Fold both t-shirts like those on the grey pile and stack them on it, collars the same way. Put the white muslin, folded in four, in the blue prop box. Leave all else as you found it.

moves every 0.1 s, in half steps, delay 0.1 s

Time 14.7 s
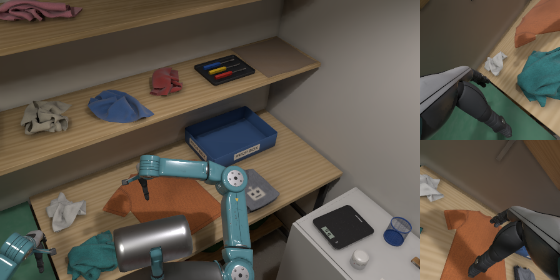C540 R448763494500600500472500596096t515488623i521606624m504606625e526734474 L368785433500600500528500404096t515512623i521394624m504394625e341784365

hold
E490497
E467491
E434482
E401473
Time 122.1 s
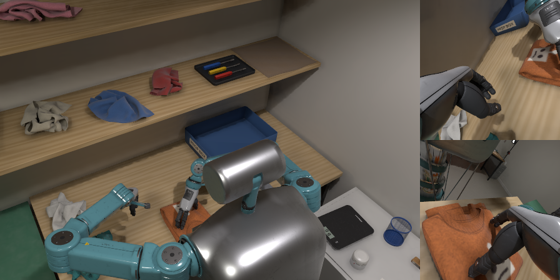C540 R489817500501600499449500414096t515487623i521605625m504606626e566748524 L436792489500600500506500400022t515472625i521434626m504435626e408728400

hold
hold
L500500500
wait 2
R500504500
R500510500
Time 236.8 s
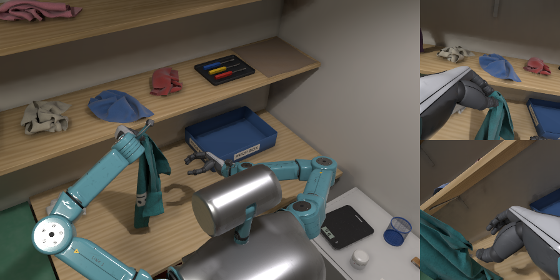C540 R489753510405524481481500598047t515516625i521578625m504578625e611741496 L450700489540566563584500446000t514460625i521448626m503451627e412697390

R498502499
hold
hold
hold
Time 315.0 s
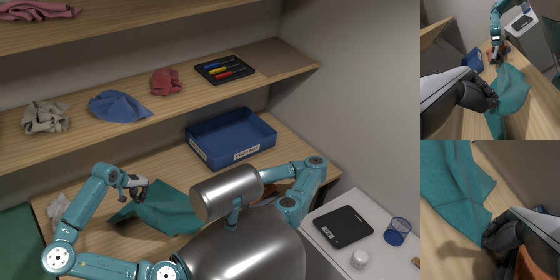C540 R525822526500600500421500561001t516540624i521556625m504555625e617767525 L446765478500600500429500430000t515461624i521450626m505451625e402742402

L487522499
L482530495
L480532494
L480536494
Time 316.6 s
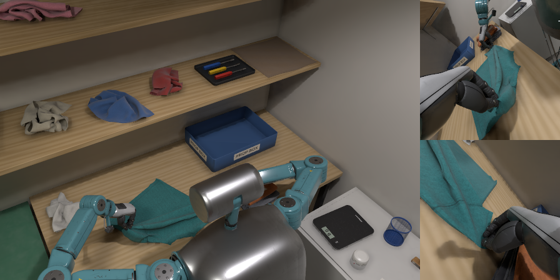C540 R525822526500600500421500561001t516540624i521556625m504555625e617767525 L432799473500600500429500430000t515461624i521450626m505451625e400756389

L493548493
L496546495
L496544495
L496540495
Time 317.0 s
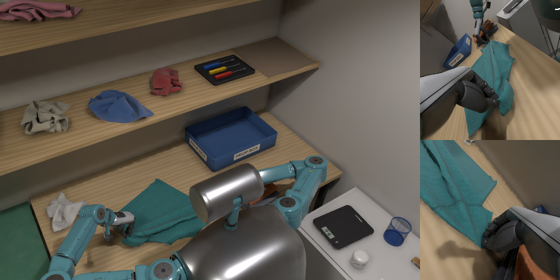C540 R525822526500600500421500561001t516540624i521556625m504555625e617767525 L431809472500600500429500430000t515461624i521450626m505451625e400759387

L496538495
L499534494
L500530496
L499518497
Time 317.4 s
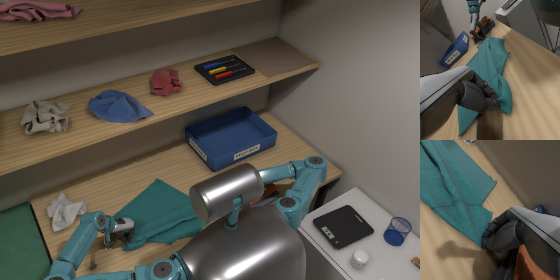C540 R525822526500600500421500561001t516540624i521556625m504555625e617767525 L430817470500600500429500430000t515461624i521450626m505451625e401762386

hold
hold
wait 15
R502500501 Lm500511494
R503496499498498499500 L498500499t503474488i498516492m499505496
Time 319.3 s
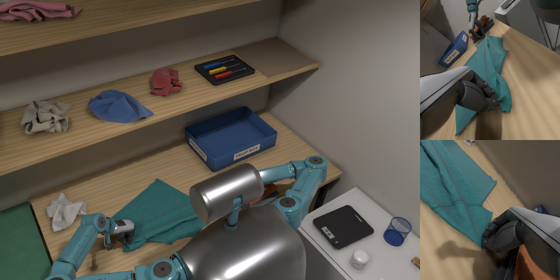C540 R525822526500600500421500561001t516540624i521556625m504555625e617767525 L430819470500600500429500430000t515461624i521450626m505451625e401762385

R502490501 L495500497t502494497i500498499m500492500
R499486502500496500500 L493500496t501511500i500485501m501483501
R500486500 L496498495t501515501i499483500m501486501
R500486500t500497500m500502500 L496498495t500516501i499485499m500487501
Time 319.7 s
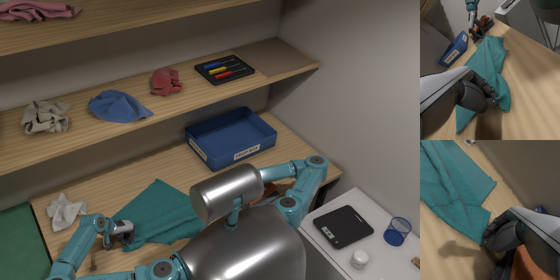C540 R526820526500600499420500560002t515539624i521557625m504555625e618766525 L430819470500600500429500430001t515461623i521445626m504444625e401762385

R500484500500498500500 L495498497499500502500t500507500i500494499m500494500
R498484499501496498500m500502500 L493500496t500501500i500499500
R500486500 L495500497
R500486500500498500500 L495500497
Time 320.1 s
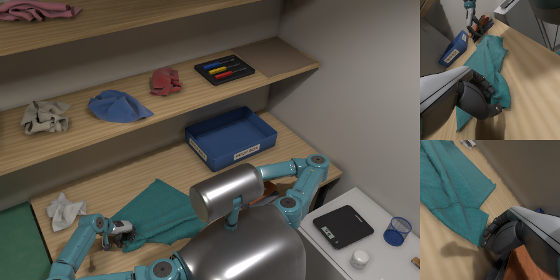C540 R526817526500600500419501558005t515536624i521557625m504557625e618765525 L429818469500600500429500430028t515475624i521432625m504432625e401762384

R500488500500498500500 L495498497
R500490500500498500500 L498498496
hold
R500498500 L500500500
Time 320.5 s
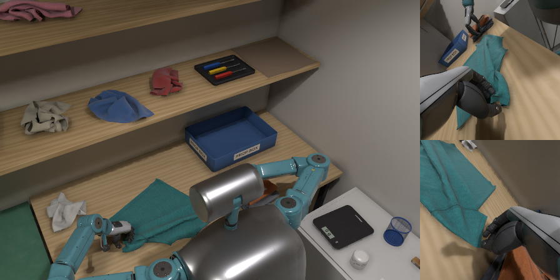C540 R526814526501600500418501557006t515536624i521557625m504557625e618764525 L428818468500600500429500430027t515474624i521432625m504432625e401762383

hold
hold
R489488488500492500500t500497500i500503500m500503500 L498482503498498499500
R479478477500484500500t500492500i500509500m500509500 L495464508498496499500
R472472470500480500500t500487500i500514500m500513500 L493454512500494500500
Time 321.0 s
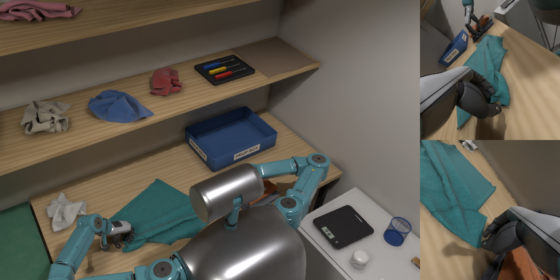C540 R525813525501600500417501555007t515535624i522558625m504558625e617763525 L427817468500600499429499429027t515474625i521432625m504432625e401762383

R471474467499478502500t500483500i500517500m500515500 L493458512500494500500
R468482465499476502500t500482500i500517500m500517500 L490470515501492498500e498486506
R464492463500474500500t500482500i500517500m500518500 L488486519501490498500
R462498459500472500500t500482500i500517500m500518500 L486494522500490500500
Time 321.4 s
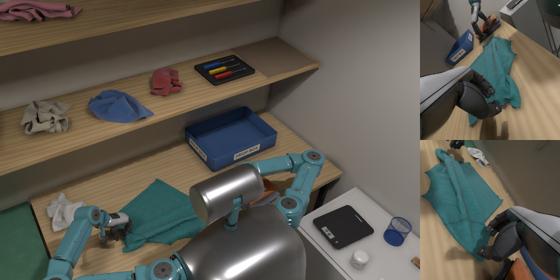C540 R518808518500600500409500541044t515518624i522577625m504576625e611762529 L426808471500600499433500426027t515474625i521432625m504432625e401759384

R459498456500472500500t500482500i500517500m500517500 L487498525500488500500
R459500453499470502500t500483499i500517499m500517500e452496519 L486500529500486500500
R458500454499470502500t500487499i500512499m500513500 L486502534500486500500
R458500454500470500500 L485500535502486501500
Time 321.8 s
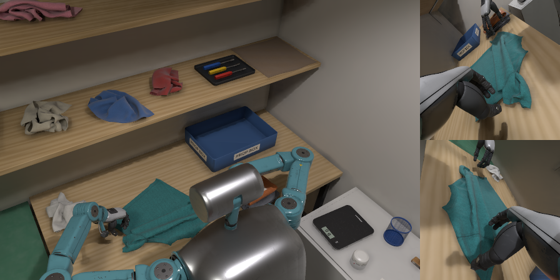C540 R510807509500600500402500521090t515494624i522600626m504599626e601762533 L423807476501600499440500420027t515474625i521432625m504432625e400759388

R457500452500470500500 L484500537502486501500
R457500452500470500500 L484500537500486500500
R458500454500470500500 L484500537500486500500
R457500456499470502500 L485500535502486501500
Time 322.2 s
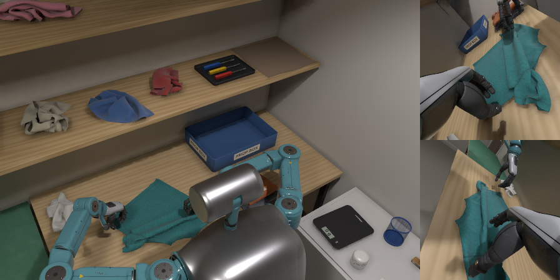C540 R501807499500600500400500499096t515488623i522604625m504606626e588763536 L419807484501600500448500414027t515474625i521432625m504432625e400759394

R458500457499472502500 L486500534500486500500e500492526
R459504460500474500500 L485504531500486500500
R460510463500476500500 L485508531502488501500
R462522467499480502500 L487522528502488501500
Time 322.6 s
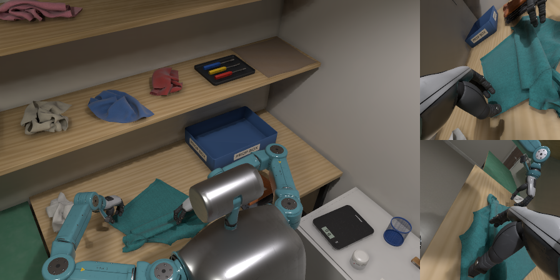C540 R492808490500600500403500478096t515488623i522604625m504607626e575763537 L416808491501600500458500409027t515474625i521432625m504432625e400758400

R466534471499484502500e457516494 L488532526500488500500
R469538474500486500500 L491536522500490500500
R472534477500488500500 L491534518499492502500
R482522487499492502500 L495520511
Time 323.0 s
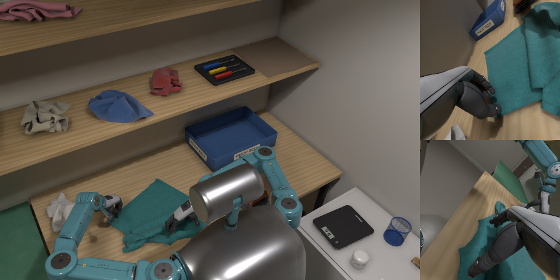C540 R484814483500600500406500465096t515488623i522604625m504607626e564767536 L414814497501600500465500406027t515474625i521432625m504432625e400760404

hold
L500500500
hold
hold
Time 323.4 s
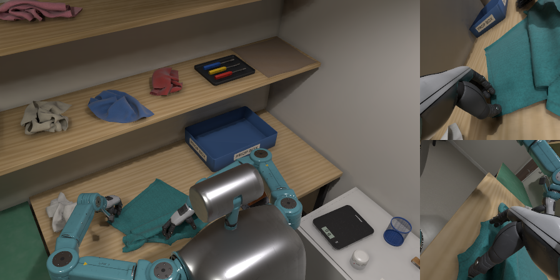C540 R482817481500600499408500462096t515488623i522604625m504607626e562769535 L413816498500600499467499406027t515474625i521432625m504432625e400761406

hold
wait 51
R501508498 L500508500
R501516498 L500516500
R500520500 L500520500
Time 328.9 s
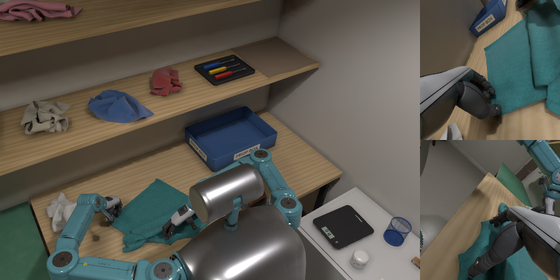C540 R482818481500600499408499462096t515488623i522604625m504607626e562769535 L413817498500600499467499406027t515474624i521432625m504432625e400761406

R500520500 L500520500
R500520500 L500520500
R500520500 L500520500
R500516500 L500516500
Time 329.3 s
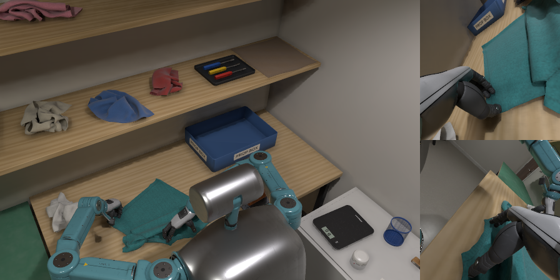C540 R482822481499600499408499462096t515488623i522604625m504606626e562772535 L413822498500600499467500406027t515474625i521432625m504432625e400763406

R502512501501500498500 L500512500500500500500
R500508500i499502499
Ri499503499 L500510500
R500506500 L498508499m500499501
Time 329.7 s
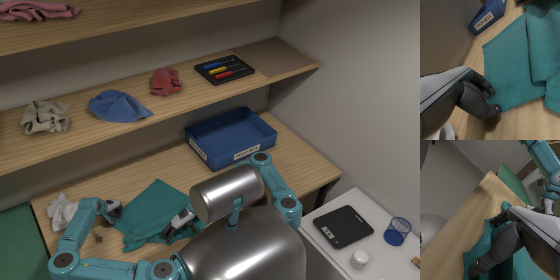C540 R482822481498600500408498462096t515487623i521603625m504606625e563773535 L413822499500600500467500406026t515474625i521433625m504433625e400763406

Ri500504499 L498506499i501499501
Rt501501500 Li501498501
Ri501500500 Lm500499501
hold
Li500498500
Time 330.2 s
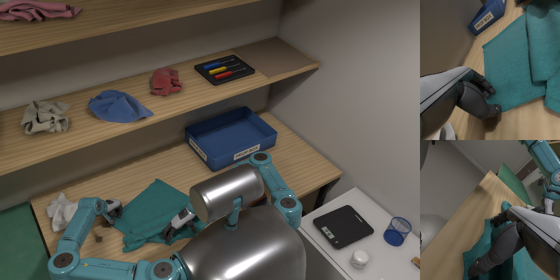C540 R482822481498600500408498462096t515488623i521605624m504606625e563773535 L413822499500600500467500406026t515474625i521433626m504433625e400763406

Ri500501500
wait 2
Rt500501500
Li500498501
Rt500502500 Lm500498501
Rt500502500 Lt499497499i500500501m500501500
Rt500504500 L502506501t500494500i500505500m500505500
Rm501500500 L502506504t500495500i500506500
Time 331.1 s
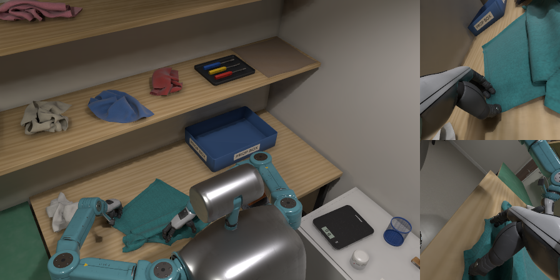C540 R482822481498600500408498462096t515490623i521606624m504607625e563773535 L413822499500600500467501406025t515473624i521433626m504433625e400763406

L501506506t500496500i500507499m500505500
L502506504t500496500i500507500m500505500
L502506504t500496500i500506500m500505500
Rt501500501 L501506506t500496500i500506500m500505500
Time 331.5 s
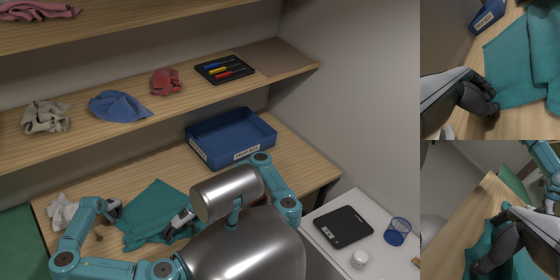C540 R482822481498600500408499462096t515492622i521606624m504607625e563773535 L413822500500600500467500406013t515468624i521441626m504439625e400764407

Rm500499501 L500508504t500495500i500507500m500505500
L501508503t500495500i500506499m500505500
Lt500495500i500507498m500505500
R502506501 L500506500t500494499m500505500
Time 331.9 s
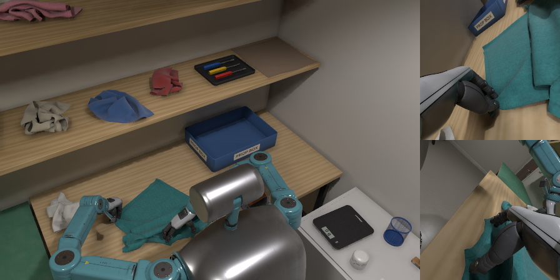C540 R482822481499600500408499462096t516492623i521606624m504606625e563772535 L414821501500600500467500406002t515464625i521448626m504446625e401764408

Lt500498499m500505500
Lt501494498i499503499m500501499
R500506500 Lt502480493i498510496m500504497
L498508499t504468486i498518491m501508495
Lt505463481i498523488m501511494
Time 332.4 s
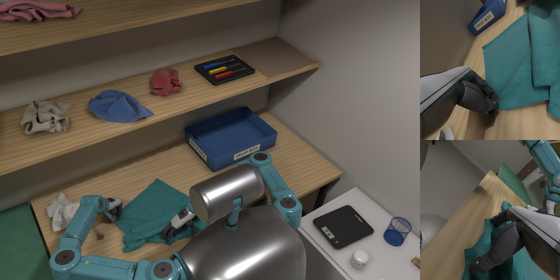C540 R482822481499600500408499462096t516492623i521606624m504606625e563772535 L414822501500600500467500406000t514463625i521449625m504450625e401764409

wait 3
Rm499500500
Lt505464482
L500502500
R502506501 L498494503
R503506499500500496500t500501500 L496486510500502500500
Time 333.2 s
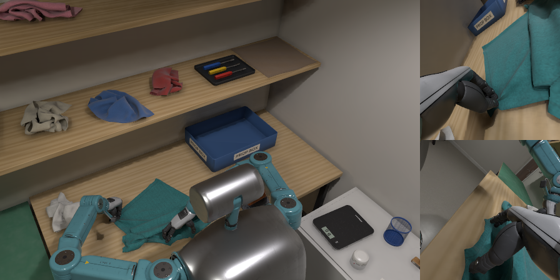C540 R482822481499600500408499461096t516492623i521606624m504606625e563772535 L414822501500600500467500406000t514462625i521449625m506450625e401764409

L494478513
R504506498m500499500 L496478514500504500500
R504506498500498496500 L495484516502504501500
R505506496m501498501 L495490518503506502500
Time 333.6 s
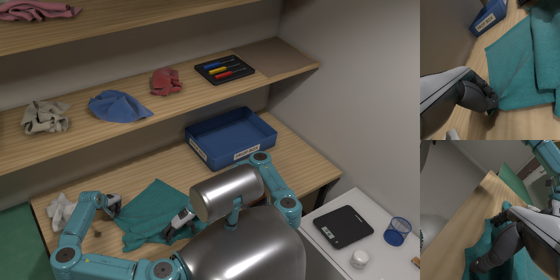C540 R482822481499600500408499461096t516493623i521606624m503607625e562772535 L413818503500600500465500406000t514461625i521449625m506450625e401763411

R504506493499496497500 L495494523504508505500
R505506492499494497500t499497500m502498501 L497498527504510505500
R506506490t499495500m502498501 L499498532505510503500
R507506488500494496500 L498498534507510504500
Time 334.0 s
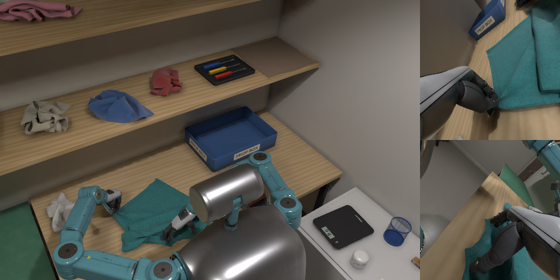C540 R483822480500600500409500459096t516492623i521606624m503607625e562772535 L412816508498600502460501408000t514461625i521449625m506450625e402763415

R507506488500494496500m502497501 L498498534507512504500
R507506488499494497500 L496498536507512504500
R506506487499494497500 L496500536506512506500
R506506490500494496500 L498500534507512507500
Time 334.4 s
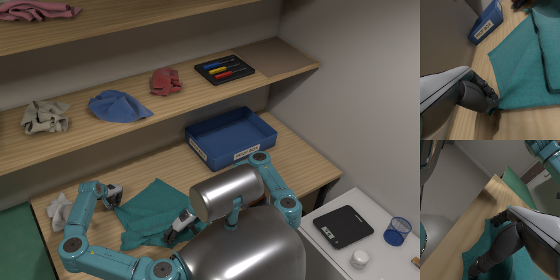C540 R484822478500600500410500456096t515488623i521606624m504607625e562772535 L411816516495600507452504412000t514461624i521449625m506450625e404764422

R506506490500494496500 L496500533507510507500
R506508490500494496500 L496502533506510506500
R506508490499494497500 L495502530506510506500
R506506490499494497500 L495502530506510506500
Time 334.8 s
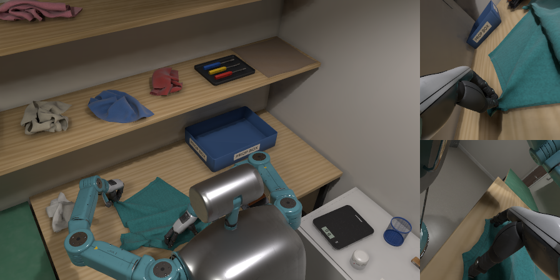C540 R484822476500600500412500453096t515488623i521606624m504606625e561772534 L410816523492599512445506417000t514461624i521449625m506450625e407766428

R505506489502494497500m501498501 L495504527506510506500
R504506490502494497500 L496504526506508506500
R505506492 L494502525506508506500
R504508493500496496500 L495502523504508505500
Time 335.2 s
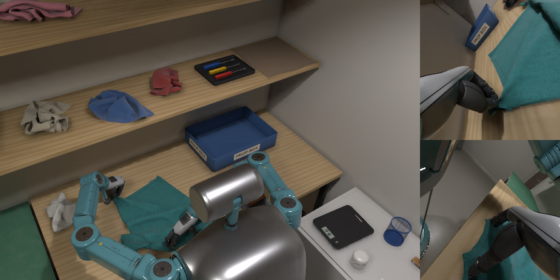C540 R485822474499600500414500449096t515488623i521606624m504606625e561772534 L409816529489598517439507421000t514461624i521449625m506450625e410768434

R504508493500496496500 L496504521505508503500
R503506495500496496500 L498504515
L498504506502502501500
hold
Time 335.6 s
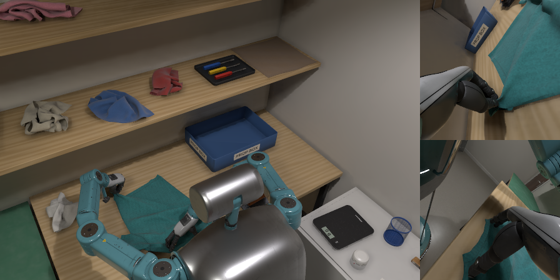C540 R485822473499600500415500447096t515488623i521606624m504606625e560772534 L408817534487597521435508424000t514461624i521449625m506450625e413769439

R504508498
Rm501499501
hold
hold
hold
Rm501499500
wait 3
